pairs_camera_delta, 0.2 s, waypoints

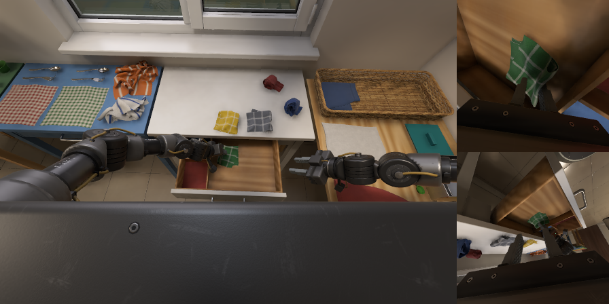R 252 51 694, -57 1 82, -52 77 -37, 40. L -32 4 919, 45 6 89, -88 18 44, 24. Base. Head 0 64. Camera 1536, 0 -43 -90

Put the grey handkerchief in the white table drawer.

L: position x=+2 y=-1 z=-2 | base forward=+0 left=+0 turn_left=+0.0
